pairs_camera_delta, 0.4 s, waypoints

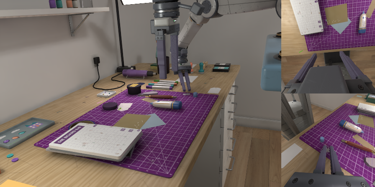R 208 -23 1117, 8 83 -56, -100 8 -2, 11. L 78 -63 666, 8 95 31, 45 -31 84, 80. Camera 367, -8 -95 -31

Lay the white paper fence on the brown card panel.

R: position x=+2 y=+14 z=+0 rotation rx=+0.0 ry=+0.0 rz=-0.1 | L: position x=+0 y=+0 z=+0
